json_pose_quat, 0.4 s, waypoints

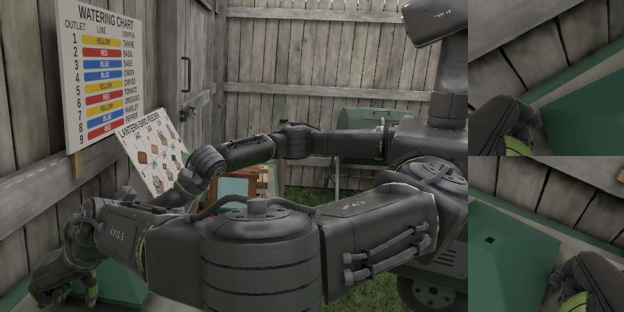R 547 181 860, -7 25 -96, 96 27 0, 28, tips 14 17 124, 15 76 125, 6 43 74, -10 40 66, -21 39 60. L 552 385 859, 7 -25 -96, -96 -29 1, 27, tips 13 -18 124, 15 -77 125, 6 -44 75, -10 -40 66, -21 -39 60. Base. Camera 76 751 1271, 43 -87 -26, -89 -45 4
{"right": {"position": [0.547, 0.181, 0.860], "rotation": [0.107, -0.600, -0.789, -0.080], "gripper": 0.028, "thumb": [0.014, 0.017, 0.124], "index": [0.015, 0.076, 0.125], "middle": [0.006, 0.043, 0.074], "ring": [-0.010, 0.040, 0.066], "little": [-0.021, 0.039, 0.060]}, "left": {"position": [0.552, 0.385, 0.859], "rotation": [0.082, 0.796, -0.591, 0.104], "gripper": 0.027, "thumb": [0.013, -0.018, 0.124], "index": [0.015, -0.077, 0.125], "middle": [0.006, -0.044, 0.075], "ring": [-0.010, -0.040, 0.066], "little": [-0.021, -0.039, 0.060]}, "base": [0.000, 0.000, 0.000]}

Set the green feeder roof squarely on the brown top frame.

{"right": {"position": [0.546, 0.181, 0.912], "rotation": [0.186, -0.587, -0.775, -0.145], "gripper": 0.027, "thumb": [0.018, 0.018, 0.124], "index": [0.015, 0.077, 0.125], "middle": [0.006, 0.044, 0.075], "ring": [-0.010, 0.040, 0.065]}, "left": {"position": [0.550, 0.383, 0.911], "rotation": [0.143, 0.778, -0.582, 0.188], "thumb": [0.017, -0.017, 0.124], "index": [0.015, -0.076, 0.125]}}
